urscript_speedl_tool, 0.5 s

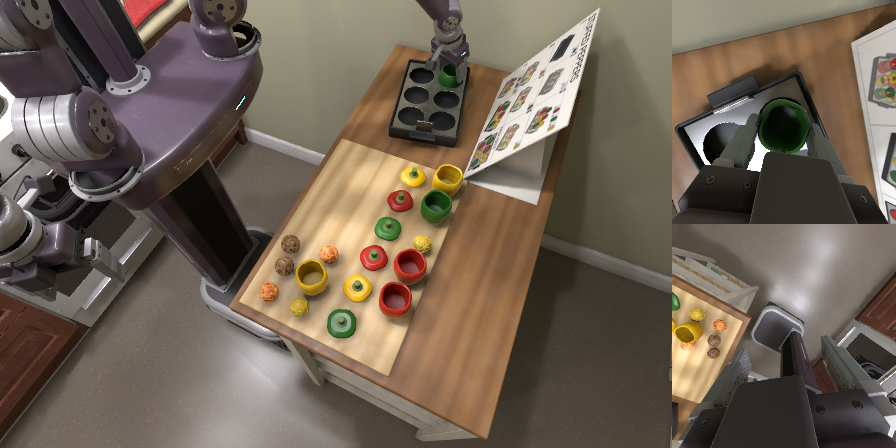R -417 529 218, 0 100 -1, -97 0 -26, 94. L 298 777 961, 27 94 22, 63 0 -77, 64. Base. Camera 846, -5 86 50, 100 6 0

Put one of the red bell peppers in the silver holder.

speedl(in_tool([0.000, 0.000, 0.000, 0.00, 0.00, 0.00]), a=5) # right
rq_move(0) # right
speedl(in_tool([0.008, 0.001, -0.021, 0.00, 0.00, 0.00]), a=5) # left
rq_move(40) # left
set_base([0.000, 0.000, 0.000])
